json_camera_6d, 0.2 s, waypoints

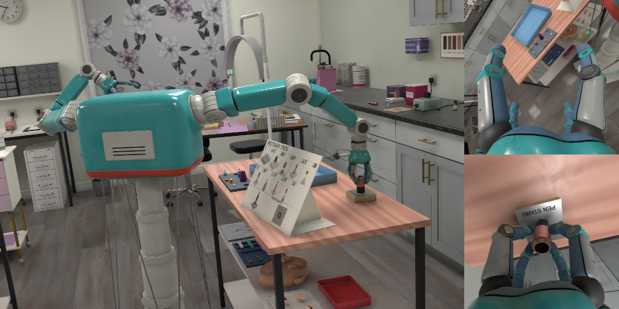R 499 101 1982, 10 97 23, 75 -22 63, 33, tips 0 -23 123, 23 0 122, 0 23 123, -23 0 123. L -480 -255 2322, 81 58 5, 0 8 -100, 126, tips 0 73 123, 73 0 123, 0 -73 123, -73 0 123. Base. Camera 658, -9 -97 -22
{"right": {"position": [0.499, 0.101, 1.982], "rotation": [-0.660, -0.109, 0.743, 0.745, -0.223, 0.629], "gripper": 0.033, "thumb": [0.000, -0.023, 0.123], "index": [0.023, 0.000, 0.122], "middle": [0.000, 0.023, 0.123], "ring": [-0.023, 0.000, 0.123]}, "left": {"position": [-0.480, -0.255, 2.322], "rotation": [0.580, -0.812, -0.067, 0.001, 0.083, -0.997], "gripper": 0.126, "thumb": [0.000, 0.073, 0.123], "index": [0.073, 0.000, 0.123], "middle": [0.000, -0.073, 0.123], "ring": [-0.073, 0.000, 0.123]}, "base": [0.000, 0.000, 0.000]}

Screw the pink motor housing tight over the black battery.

{"right": {"position": [0.499, 0.101, 1.982], "rotation": [-0.806, -0.061, 0.589, 0.585, -0.241, 0.775], "gripper": 0.043, "thumb": [0.000, -0.028, 0.123], "index": [0.028, 0.000, 0.122], "middle": [0.000, 0.029, 0.123], "ring": [-0.029, 0.000, 0.123]}, "left": {"position": [-0.480, -0.255, 2.322], "rotation": [0.581, -0.811, -0.066, 0.001, 0.082, -0.997], "gripper": 0.126, "thumb": [0.000, 0.073, 0.123], "index": [0.073, 0.000, 0.123], "middle": [0.000, -0.073, 0.123], "ring": [-0.073, 0.000, 0.123]}, "base": [0.000, 0.000, 0.000]}
